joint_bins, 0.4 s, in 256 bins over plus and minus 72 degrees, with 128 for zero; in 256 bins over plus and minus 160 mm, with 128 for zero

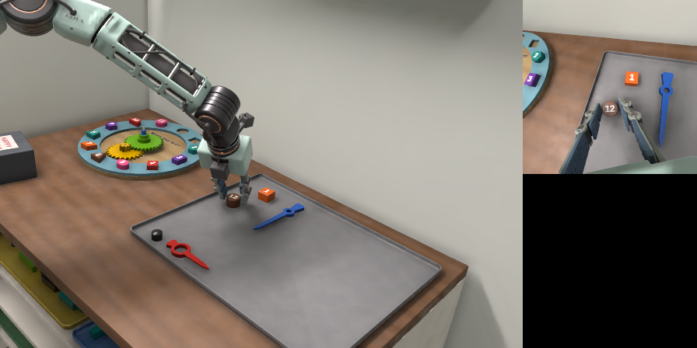R joints 20 67 -31 64 71 56 -97, 670 -323 39, 46 19 -87, 38 -93 0, 38. Torso joints 320. Base. Camera -152 -973 639, 72 51 -46, 61 -79 8

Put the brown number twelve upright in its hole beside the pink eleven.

128 128 128 127 128 129 128 1 128 128 128 128
